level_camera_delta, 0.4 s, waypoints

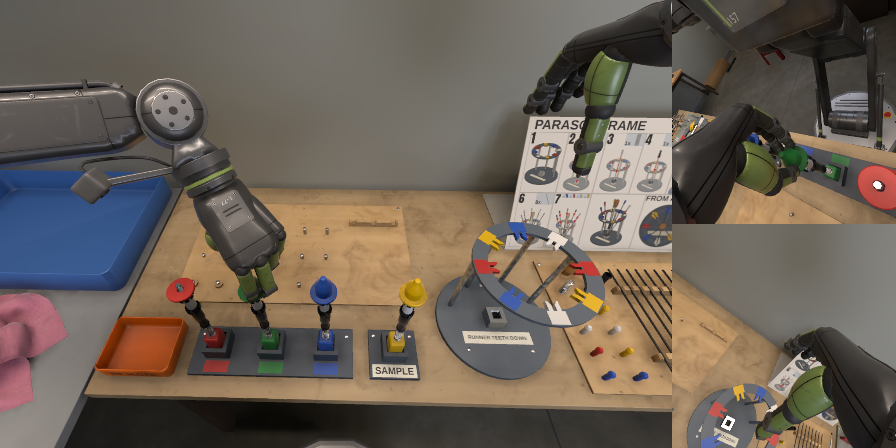R 252 207 322, 0 100 0, 0 0 100, 96, tips 15 -12 123, 21 106 124, 4 106 125, -13 107 122, -28 104 102. L -116 381 228, 0 100 -1, -67 0 74, 17, tips 15 -27 124, 23 -60 125, 6 -59 125, -10 -42 56, -22 -42 51. Base. Head 0 49. Camera 619, 0 75 66, 100 0 0

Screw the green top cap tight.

R500500500 L495500499500494500510t500506500i499494500m500494500r500500500l501501501
